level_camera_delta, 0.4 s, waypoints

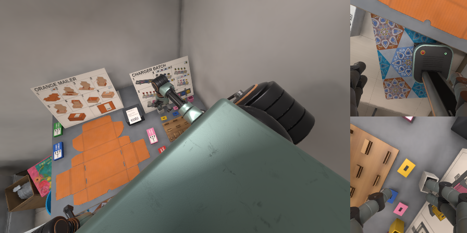R -76 711 474, 0 100 -1, -83 1 55, 52, tips 0 -35 145, 12 34 146, -12 34 146. L -332 676 -111, 0 100 0, 72 0 69, 126, tips 0 75 145, 12 -74 147, -12 -74 147. Base. Camera 817, 0 87 50, 100 0 0

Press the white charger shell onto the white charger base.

R471526543501539501501t500500500 L500500500500500500500 B500500500
